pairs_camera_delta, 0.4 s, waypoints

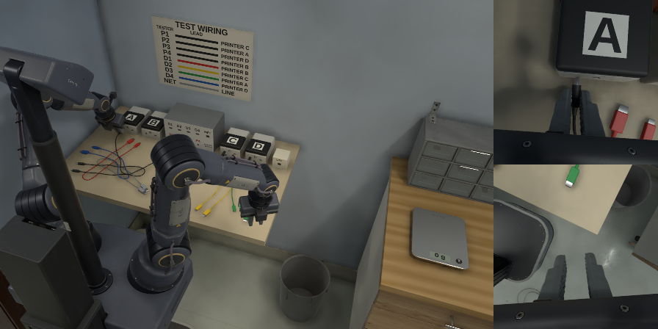R 27 175 1285, -7 60 80, 98 -11 17, 22. L -545 -147 1781, 11 40 91, 95 22 -21, 9. Base. Camera 1116, 3 -75 -66

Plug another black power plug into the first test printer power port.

R: position x=+0 y=+0 z=+0 | L: position x=+4 y=-8 z=+8 rotation rx=+0.3 ry=+0.0 rz=-0.1 grip=-9 | base forward=+0 left=+0 turn_left=+0.0
